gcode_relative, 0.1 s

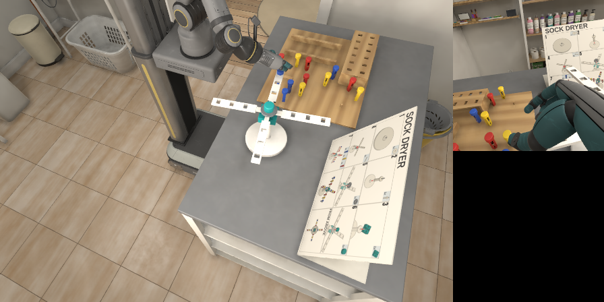R 444 -93 1067, 24 72 -65, 91 -40 -11, 22, tips 12 15 105, 13 63 105, 5 37 62. Base. Camera 595 -787 1717, -26 43 -87, 91 40 -7

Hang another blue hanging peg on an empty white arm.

G91 G1 X1.4 Y1.5 Z-0.8 A-3.3 B1.9 C-0.4 S21.9
